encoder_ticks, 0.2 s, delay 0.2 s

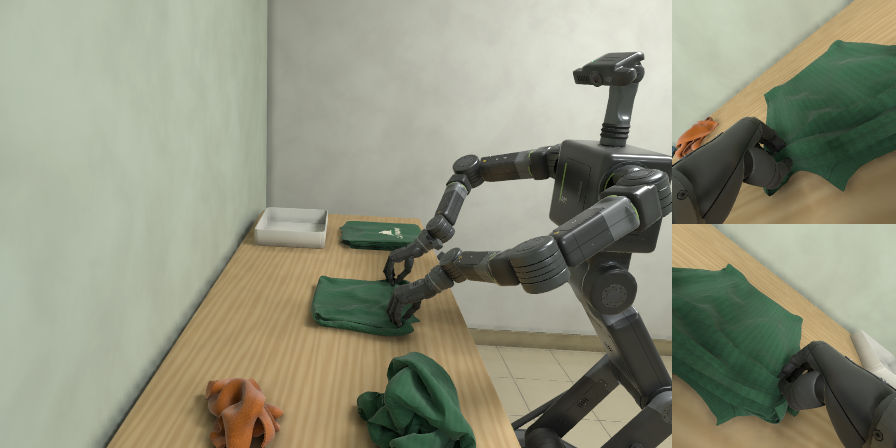R joints 72 43 -110 101 16 -52 98, 502 -173 34, 12 7 -99, 99 -1 12, 0, tips 14 49 120, 18 58 125, 3 56 124, -13 52 121, -28 54 109. L joints 66 30 -101 97 18 -60 94, 506 79 32, 12 -7 -99, -99 1 -12, 3, tips 16 -44 121, 18 -63 126, 4 -61 125, -13 -56 122, -28 -57 109. Torso joints 364. Base. Camera 669 1338 678, 2 -96 -29, -100 -4 5
2868,2539,801,3203,2235,1460,3158,0,14,49,120,18,58,125,3,56,124,-13,52,121,-28,54,109,2803,2395,893,3148,2251,1361,3118,3,16,-44,121,18,-63,126,4,-61,125,-13,-56,122,-28,-57,109,364,0,0,2048

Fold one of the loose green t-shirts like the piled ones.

2914,2545,805,3218,2294,1453,3122,0,20,72,106,20,38,116,4,48,120,-13,52,121,-28,54,109,2845,2400,903,3161,2302,1350,3090,0,19,-72,105,20,-40,116,4,-50,120,-13,-55,121,-28,-58,109,364,0,0,2048
